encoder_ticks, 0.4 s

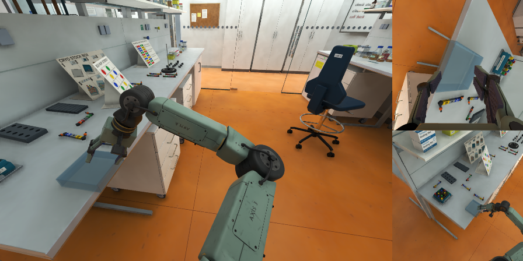R joints 58 89 -64 115 -71 78 -115, 685 114 90, 18 57 -80, 2 81 59, 70. Torso joints 606. Base. Camera 238 -32 453, 76 -30 -57, -36 -93 0
2709,3062,1322,3358,1240,2934,736,70,606,0,0,2048

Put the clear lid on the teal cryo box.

2835,2936,1332,3459,1217,2840,781,70,606,0,0,2048
